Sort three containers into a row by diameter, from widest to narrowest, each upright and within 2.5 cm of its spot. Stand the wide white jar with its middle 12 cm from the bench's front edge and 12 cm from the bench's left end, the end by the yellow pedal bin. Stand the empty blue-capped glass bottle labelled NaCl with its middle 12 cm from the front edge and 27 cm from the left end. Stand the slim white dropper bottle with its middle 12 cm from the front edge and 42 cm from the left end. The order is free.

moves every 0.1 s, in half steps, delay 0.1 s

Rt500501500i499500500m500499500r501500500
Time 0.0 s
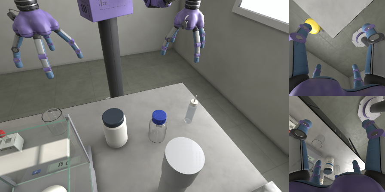C543 R410583387500600500593500536195t500390679i609500679m500609679r391500679 L551590430500600500407500464195t500610679i610500679m500390679r390500679

R507498492498498495500t500512500i488500500m500488500r512500500 L509500512503498503500
R519494477495496485500 L523500530510492508500
R530488462492494476500t500510499i489500499m500489499r511500499 L540500548518492509500
R538486452488492468500t500506499i490500499m500490499r510500499 L551500559523498508500
R542484447485492465500t500505500i489500500m500489500r511500500 L553500566525504507500
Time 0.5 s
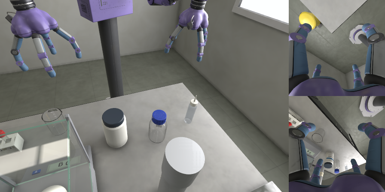C543 R415582382512599496591491539173t500403679i596500679m500596679r404500679 L556590437495600509408499460195t500610679i610500679m500390679r390500679

R544484448486492463500t500506500i488500500m500488500r512500500 L552500569527506508500
R543482450484492462500t500507500i487500500m500487500r513500500 L552496569523504508500
R542482449484492462500t500508500i488500500m500488500r512500500 L551486565516500510500
R538482452481494464500t500508500i488500500m500488500r512500500 L548478551508496507500
R538482454481494464500t500509500i488500500m500488500r512500500 L546474533501494503500
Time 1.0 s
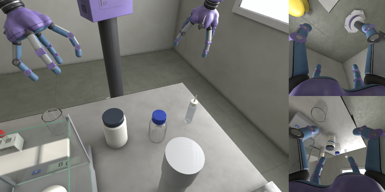C543 R426577368543589485582469549144t500414679i578500679m500578679r422500679 L570588455488596527407499462195t500610679i610500679m500390679r390500679

R534482457481496464500t500509500i488500500m500488500r512500500 L531478515498494499500
R534482459481496464500t500510500i488500500m500488500r512500500
R532482463481496464500t500510500i488500500m500488500r512500500
R532480463481496464500t500512500i495500500m500495500r505500500 L500502500
R534480465479498463500t500512500i495500500m500495500r505500500
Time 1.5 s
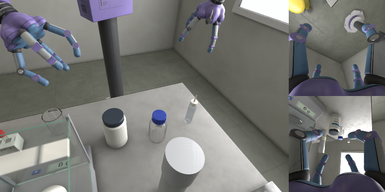C543 R436571357569568474567454559112t500429679i560500679m500560679r440500679 L575584457487596526409499460195t500610679i610500679m500390679r390500679

R533478467479498463500t500512500i496500500m500496500r504500500
R532478469479498463500t500502500i495500499m500495499r505500499
R530478468481500464500t500510498i481500496m500481496r519500496
R530478468481502464500t500504499i495500499m500495499r505500499
R528478468481504464500t500514497i485500496m500485496r515500496
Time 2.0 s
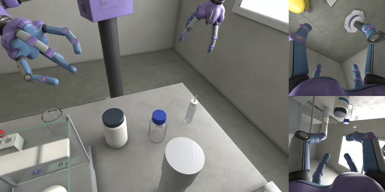C543 R444564349586537466550447569085t500444678i548500677m500548677r452500677 L575585458487596526409499460195t500610679i610500679m500390679r390500679

R528476468481504464500t500499501i510500502m500510502r490500502
R530474470479506465500
R531474473479508465500
R530474475480508465500i505500501m500505501
R533470480481510464500
